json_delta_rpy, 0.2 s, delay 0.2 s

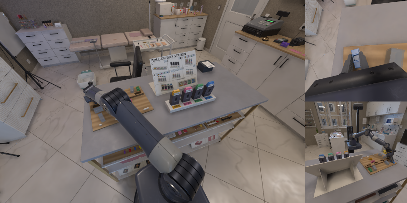R 755 365 911, 54 19 -82, 33 -94 0, 21. Base. Head -18 48. Camera 17 130 1575, 64 -21 -74, -32 -95 0

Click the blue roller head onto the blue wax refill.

{"arm": {"position": {"x": -5.4, "y": -5.9, "z": 24.0}, "rotation": {"roll": -0.1, "pitch": 0.1, "yaw": -0.3}, "grip": 0.00}}
